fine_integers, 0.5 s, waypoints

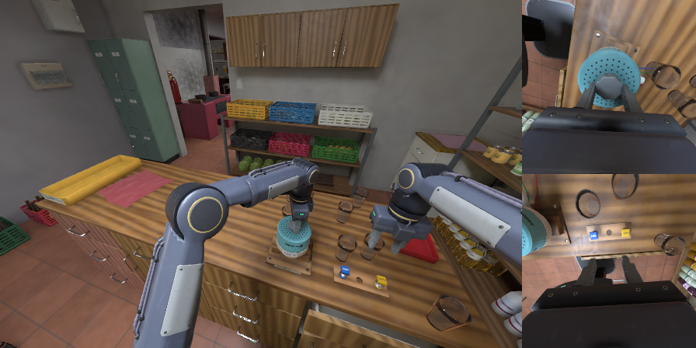R 404 -288 235, 0 0 -100, -17 -99 0, 47. L 504 -56 174, 0 -1 -100, 100 7 0, 46. Base. Camera 62 9 665, 83 11 -54, 13 -99 0
40407,-28751,23524,-31267,2682,72,4724,50449,-5610,17423,21361,23007,-105,4619,0,0,0

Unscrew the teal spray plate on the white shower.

40374,-28728,23545,-31273,2683,64,4724,50274,-5234,17480,6295,30783,48,3619,-13,25,6
